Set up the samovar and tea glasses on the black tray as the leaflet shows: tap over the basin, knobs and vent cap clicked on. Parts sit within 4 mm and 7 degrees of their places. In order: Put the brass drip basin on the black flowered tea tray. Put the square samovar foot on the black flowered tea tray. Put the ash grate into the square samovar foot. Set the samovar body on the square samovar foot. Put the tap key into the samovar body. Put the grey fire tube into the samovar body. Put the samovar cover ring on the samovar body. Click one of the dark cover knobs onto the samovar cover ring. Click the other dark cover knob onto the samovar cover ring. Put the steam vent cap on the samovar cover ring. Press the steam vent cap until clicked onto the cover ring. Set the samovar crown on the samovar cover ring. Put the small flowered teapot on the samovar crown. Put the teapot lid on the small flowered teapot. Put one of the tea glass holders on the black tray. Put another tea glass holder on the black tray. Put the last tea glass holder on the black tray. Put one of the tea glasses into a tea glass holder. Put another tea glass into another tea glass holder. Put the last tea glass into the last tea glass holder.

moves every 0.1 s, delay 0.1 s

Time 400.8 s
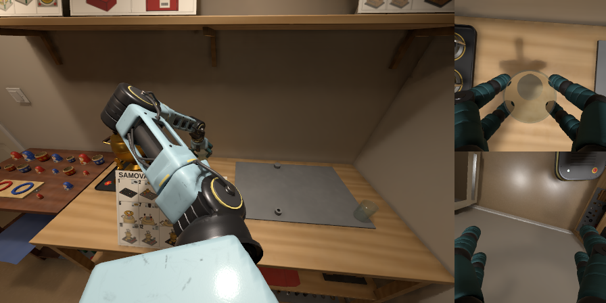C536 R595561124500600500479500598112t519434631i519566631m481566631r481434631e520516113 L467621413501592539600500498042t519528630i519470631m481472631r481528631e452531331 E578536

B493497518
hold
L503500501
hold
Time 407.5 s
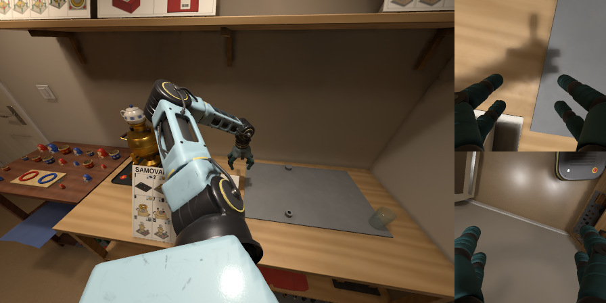C536 R595561124500600500479500598112t519434631i519566631m481566631r481434631e520516113 L516623391500599517600500503063t518539631i519461631m481461631r481539631e463531341 E578536

L562491475497500499500
L561491475497500499500
L561491475496500499500
L557494476
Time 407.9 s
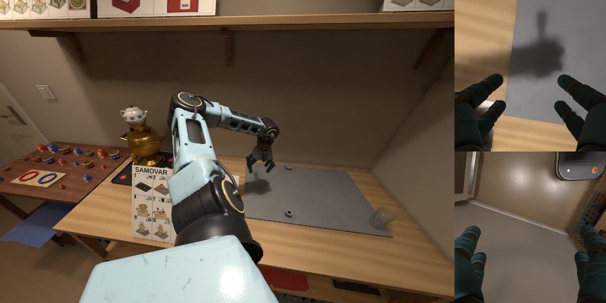C536 R595561124500600500479500598112t519434631i519566631m481566631r481434631e520516113 L540619381499599513600500503062t518539631i519461631m481461631r481539631e472538347 E578536

L549498479497500499500
L535501484
L520501491
hold
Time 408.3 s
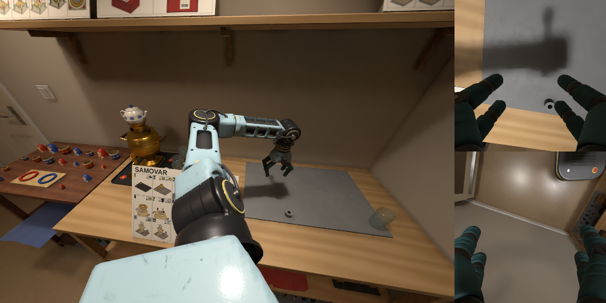C536 R595561124500600500479500598112t519434631i519566631m481566631r481434631e519516113 L555619375499600509600500503062t518539631i519461631m481461631r481539631e482552352 E578536

L501500498
hold
L499500500500500500500
hold
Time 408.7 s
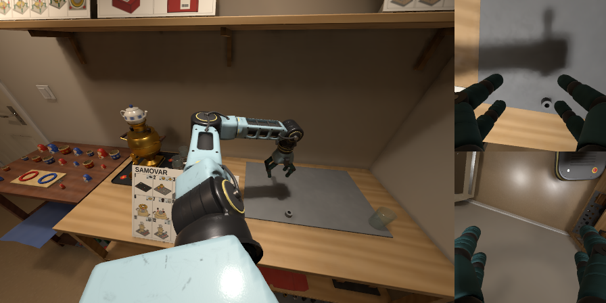C536 R595561124500600500479500598112t519434631i519566631m481566631r481434631e520516113 L558619374500600509600500503062t518539631i519461631m481461631r481539631e484554352 E578536

hold
B501500500
B507499496
B519497489
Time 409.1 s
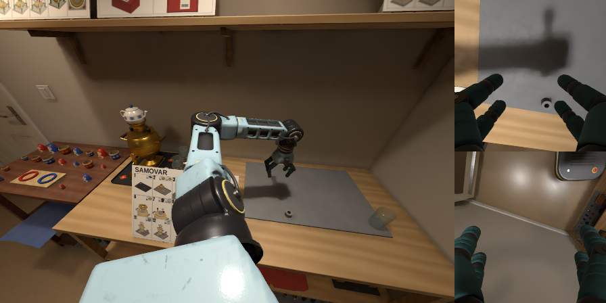C536 R595561124500600500479500598112t519434631i519566631m481566631r481434631e520516113 L558619374500600509600500503062t518539631i519461631m481461631r481539631e484554352 E578536

B531496481
L505501499 B541494475
B548493471
B551493469
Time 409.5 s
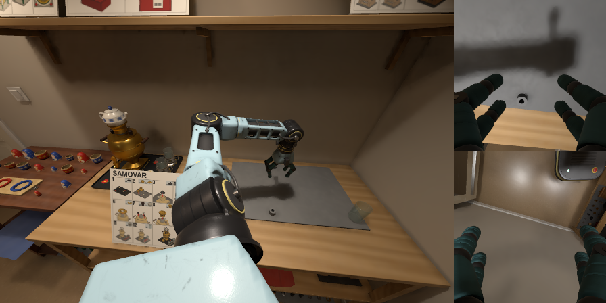C536 R595561124500600500479500598112t519434631i519566631m481566631r481434631e519516113 L558619374500600509600500503062t518539631i519461631m481461631r481539631e481554352 E578536

B550493469
B544493473
B535495478
B524497485
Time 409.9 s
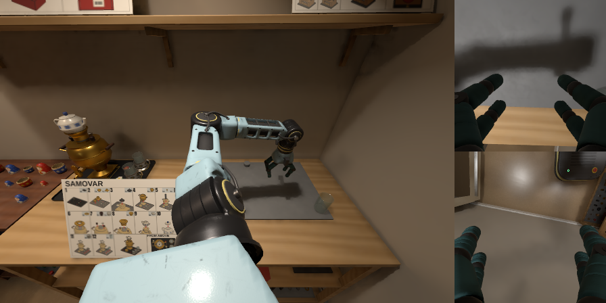C536 R594561124500600500479500598112t519434631i519566631m481566631r481434631e517516112 L557619374499600509600500503062t518539631i519461631m481461631r481539631e479554352 E578536

B512498493
hold
hold
hold
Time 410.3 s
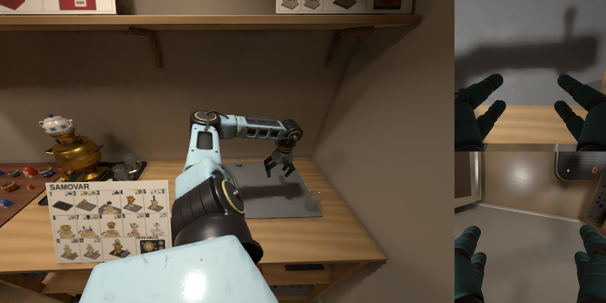C536 R594561124500600500479500598112t519434631i519566631m481566631r481434631e518516113 L557619374500600509600500503062t518539631i519461631m481461631r481539631e483553352 E578536

hold
hold
hold
hold
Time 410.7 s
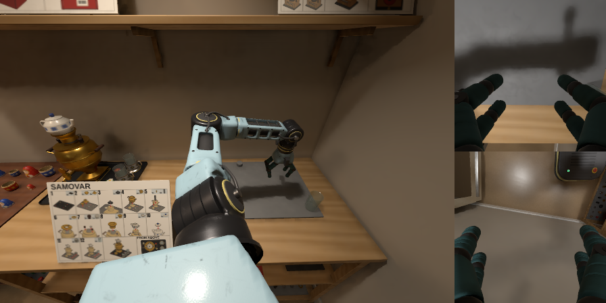C536 R595561124500600500479500598112t519434631i519566631m481566631r481434631e519516113 L558619374500600509600500503062t518539631i519461631m481461631r481539631e483554352 E578536

hold
L505495497
L515492493499500500500
L530493488498500500500
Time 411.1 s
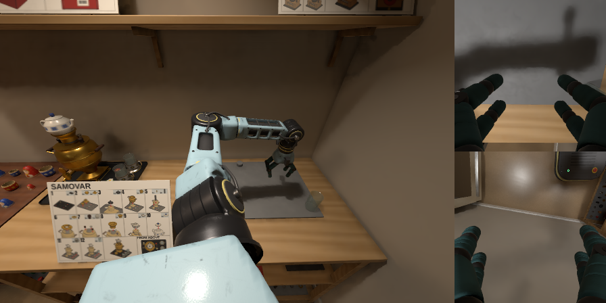C536 R595561124500600500479500598112t519434631i519566631m481566631r481434631e520516113 L559618374500600509600500503062t518539631i519461631m481461631r481539631e484554352 E578536

L541498483497500500500
L549504479497500500500
L553508477497500500500
L555511476497500499500
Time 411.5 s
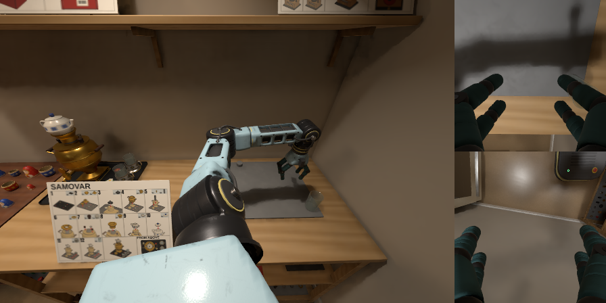C536 R595561124500600500479500598112t519434631i519566631m481566631r481434631e520516113 L573618368499600505600500503062t518539631i519461631m481461631r481539631e495566352 E578536

L555513476498500499500
L553515477498500499500
L548517479498500499500
L537519484
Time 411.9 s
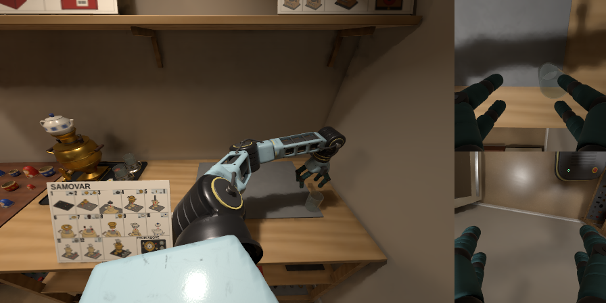C536 R594561124500600500479500598112t519434631i519566631m481566631r481434631e519516113 L589622362500600502600500503062t518539631i519461631m481461631r481539631e514576346 E578536

L526518488499500499500
L514513494
hold
hold
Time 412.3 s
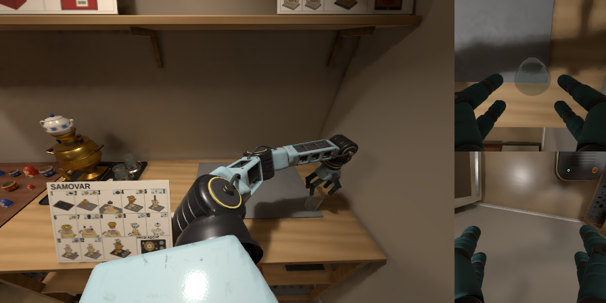C536 R594561124500600500479500598112t519434631i519566631m481566631r481434631e519516113 L600628357500600499600500503062t518539631i519461631m481461631r481539631e525578341 E578536

hold
R499500500
hold
L500504500
L500511500
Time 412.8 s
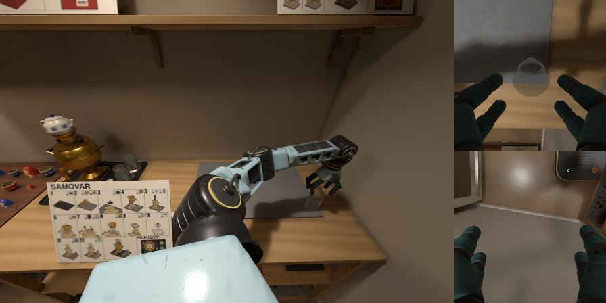C536 R594561124500600500479500598112t519434631i519566631m481566631r481434631e519516113 L600629357500600500600500503062t518539631i519461631m481461631r481539631e525579340 E578536

L501520500
L500525500501500500500
L500526500
L499523500
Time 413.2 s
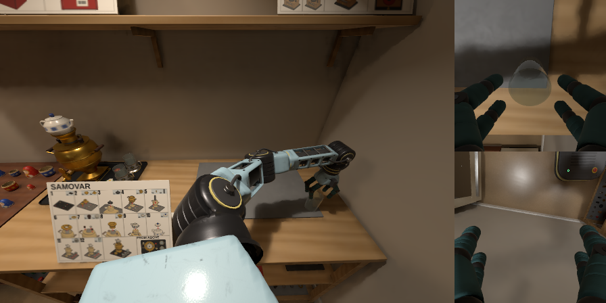C536 R594561124500600500479500598112t519434631i519566631m481566631r481434631e519516113 L601636357500600500600500503062t518539631i519461631m481461631r481539631e526580339 E578536

L499517499
L499509500
L499503500
hold
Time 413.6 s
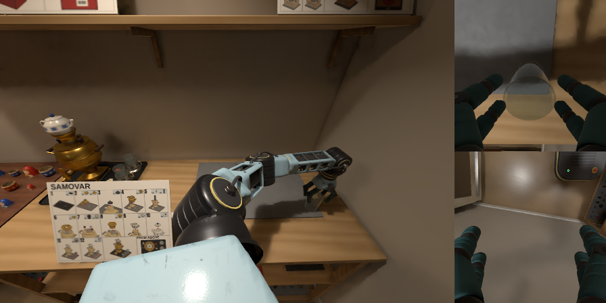C536 R594561124500600500479500598112t519434631i519566631m481566631r481434631e519516113 L601641357500600501600500503062t518539631i519461631m481461631r481539631e526582338 E578536

Lt500488500i500512500m500512500r500488500
hold
Lt500488500i500512500m500512500r500488500
Lt500499500i500502500m500502500r500498500
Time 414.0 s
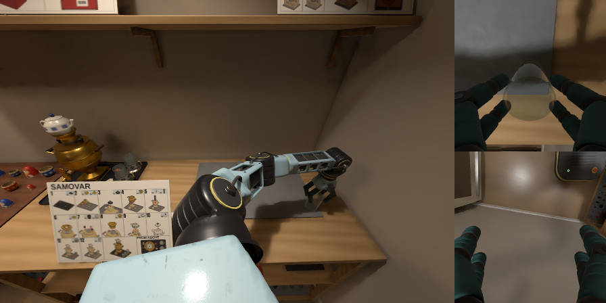C536 R594561124500600500479500598112t519434631i519566631m481566631r481434631e519516113 L601641357500600501600500503045t518530631i519469631m481469631r481531631e526582338 E578536

Lt500495499i500509498m500509498r500492498
Lt500489497i500519495m500518495r500483495
Lt500484495i500525492m500524492r500477492
Li500523493m500522493r500478493
L499495500t500486496
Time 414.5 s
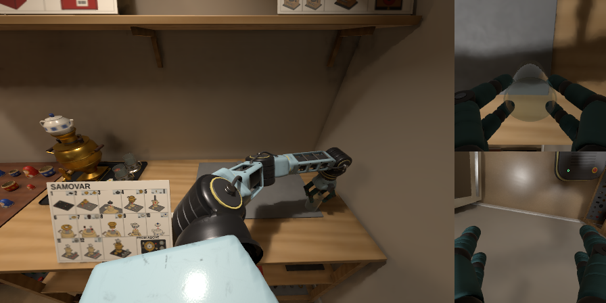C536 R594561124500600500479500598112t519434631i519566631m481566631r481434631e519516113 L601641357500600501600500503040t519528630i519472631m481473631r481527630e526582338 E578536

L499487500
L499479500
L499475500
L499478499
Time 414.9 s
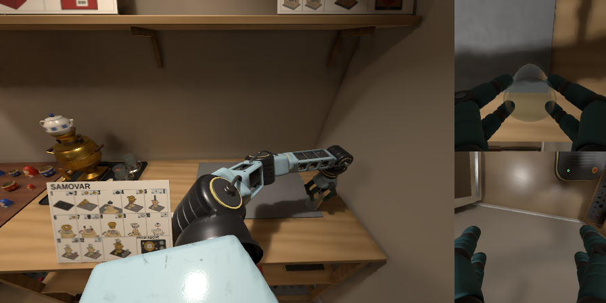C536 R594561124500600500479500598112t519434631i519566631m481566631r481434631e519516113 L601638357500600501600500503039t519527630i519472631m481473631r481527630e526581339 E578536

L499486499
hold
hold
hold
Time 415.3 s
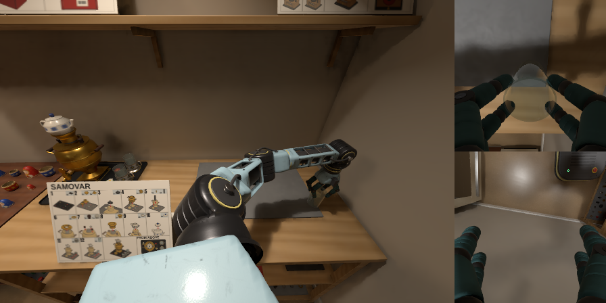C536 R594561124500600500479500598112t519434631i519566631m481566631r481434631e519516113 L601633357500600501600500503039t519527630i519472631m481473631r481527630e526579340 E578536

L490494503
L480488506
L465485512
L452485517
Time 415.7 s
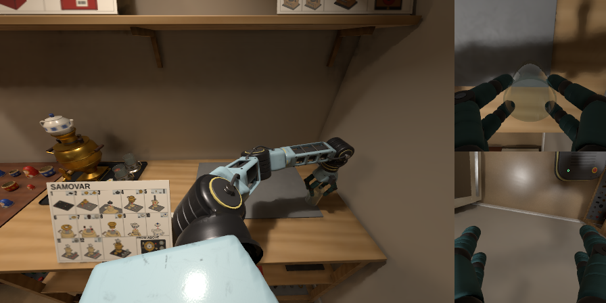C536 R594561124500600500479500598112t519434631i519566631m481566631r481434631e519516113 L597630358500600501600500503039t519527630i519472631m481473631r481527630e523579341 E578536

L443487520
L438488522
L437489523
L436489523
